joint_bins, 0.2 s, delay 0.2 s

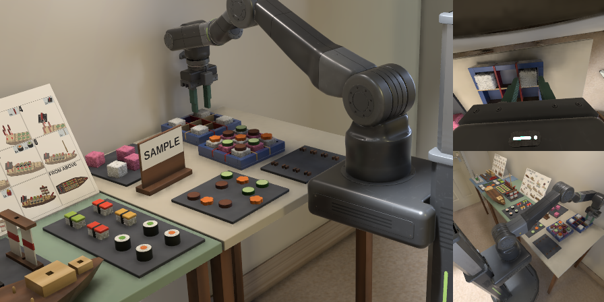R joints 9 77 27 0 76 -5, 790 -177 58, 0 0 -100, -7 -100 0, 40. Torso joints 491. Base. Camera -763 1358 800, 64 -67 -38, -74 -67 -6

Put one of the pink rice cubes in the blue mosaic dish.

116 111 161 128 112 134 107 128 128 128 128
